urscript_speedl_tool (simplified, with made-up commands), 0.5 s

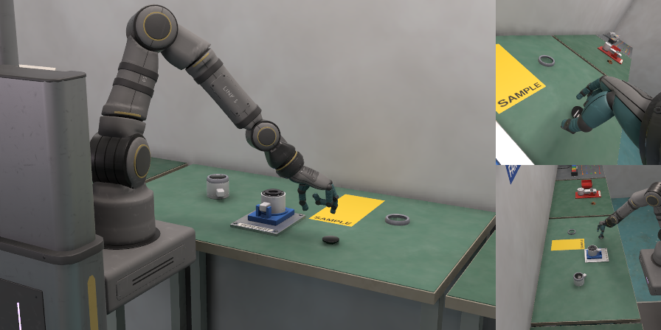R 155 527 1541, 11 94 31, 94 0 -33, 32, tips 13 9 104, 13 70 105, 5 36 63. Base. Camera 598, 0 27 96, 100 0 0

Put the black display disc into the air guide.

speedl(in_tool([-0.052, 0.049, 0.055, 0.01, -0.03, 0.01]), a=5)
rq_move(152)
set_thumb([0.000, 0.000, 0.000])
set_index([0.000, 0.000, 0.000])
set_middle([0.000, 0.000, 0.000])
set_base([0.000, 0.000, 0.000])
